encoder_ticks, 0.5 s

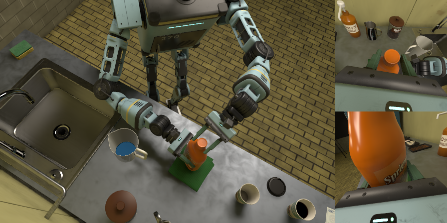R joints 70 29 -52 87 -147 18 20, 696 -84 116, 80 59 -10, 59 -81 1, 73. L joints 112 4 -72 50 -79 54 -25, 682 -99 258, 34 -75 -57, -91 -41 1, 52. Torso joints 455. Camera 913 -360 1138, -40 18 -90, 26 96 8
2842,2382,1456,3040,379,2249,2274,73,3327,2095,1231,2621,1146,2657,1769,52,455

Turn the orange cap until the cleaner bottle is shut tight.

2839,2383,1456,3040,379,2248,2275,63,3357,2127,1149,2725,1030,2584,2007,52,454
